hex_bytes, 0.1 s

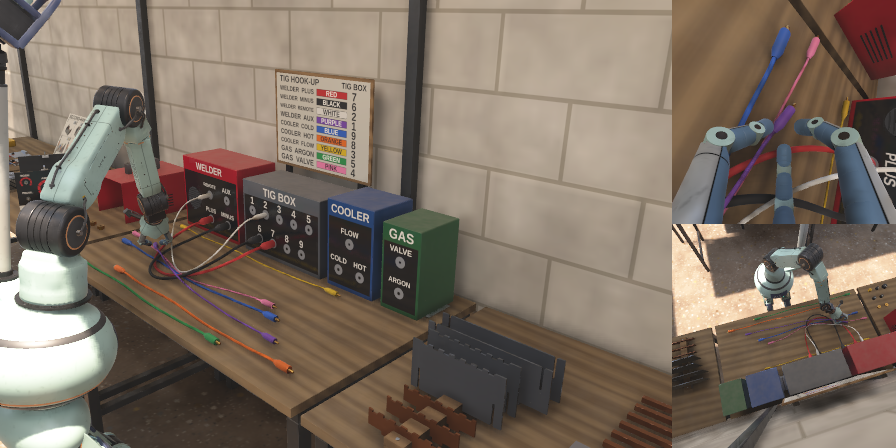R -599 733 1944, -21 72 66, 72 -34 61, 29, tips 0 -22 147, 19 11 146, -19 11 147. Base. Camera 782, 0 33 94, 100 -1 0

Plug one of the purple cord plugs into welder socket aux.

7E17F186D80D7F27F9CBB800800800800800800800800800800800800
